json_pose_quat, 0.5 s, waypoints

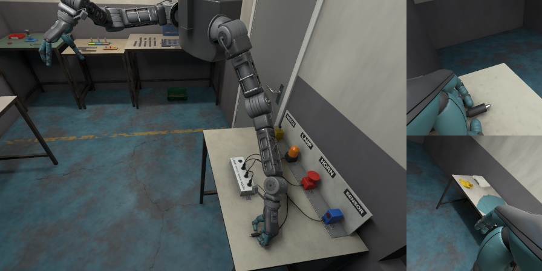R 654 -48 1366, 0 0 -100, 100 0 0, 96, tips 15 -12 123, 21 106 124, 4 106 125, -13 107 122. L 302 784 847, 34 -16 -93, -46 -89 -1, 13, tips 17 -27 106, 17 -67 108, 6 -43 74, -10 -40 66. Base. Camera 724 917 1693, -48 -58 -66, -79 61 4
{"right": {"position": [0.654, -0.048, 1.366], "rotation": [0.000, 0.707, 0.707, 0.000], "gripper": 0.096, "thumb": [0.015, -0.012, 0.123], "index": [0.021, 0.106, 0.124], "middle": [0.004, 0.106, 0.125], "ring": [-0.013, 0.107, 0.122]}, "left": {"position": [0.302, 0.784, 0.847], "rotation": [0.038, 0.954, -0.231, 0.186], "gripper": 0.013, "thumb": [0.017, -0.027, 0.106], "index": [0.017, -0.067, 0.108], "middle": [0.006, -0.043, 0.074], "ring": [-0.010, -0.040, 0.066]}, "base": [0.000, 0.000, 0.000]}

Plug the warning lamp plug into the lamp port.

{"left": {"gripper": 0.006, "thumb": [0.017, -0.031, 0.106], "index": [0.017, -0.062, 0.108], "middle": [0.006, -0.044, 0.074]}}
